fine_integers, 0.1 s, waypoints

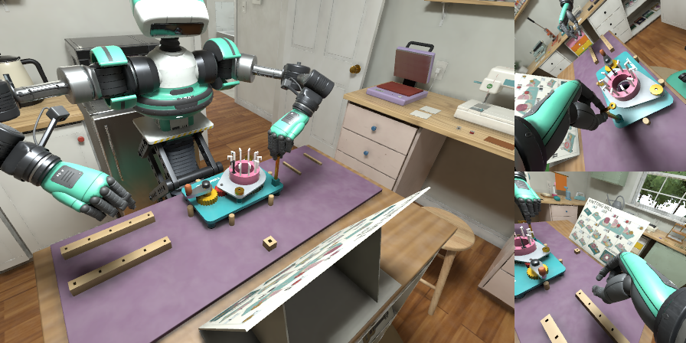R 524 -331 179, -2 47 -88, 88 43 21, 3, tips 15 34 124, 16 60 125, 6 43 74, -10 40 66, -21 39 59. L 528 85 157, -2 -2 -100, -3 100 -2, 0, tips 15 -38 124, 16 -56 125, 7 -45 63, -10 -43 56, -22 -42 51. Base. Camera 1005 -380 558, -64 52 -57, 61 79 4
52363,-33070,17908,-14351,-24286,-5906,264,1506,3418,12418,1593,6032,12501,647,4332,7417,-962,4009,6569,-2104,3895,5943,52759,8451,15656,481,-31242,317,0,1541,-3764,12411,1638,-5574,12523,651,-4528,6256,-1022,-4314,5597,-2202,-4223,5078,0,0,0

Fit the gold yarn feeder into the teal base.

52367,-33077,17869,-14502,-24321,-5884,351,1422,3355,12419,1576,6077,12507,641,4423,7347,-965,4012,6520,-2081,3885,5942,52765,8441,15284,541,-31297,414,86,1697,-4872,12049,1786,-4545,12123,648,-4532,6252,-962,-4191,5627,-2151,-4180,5093,1,7,-1
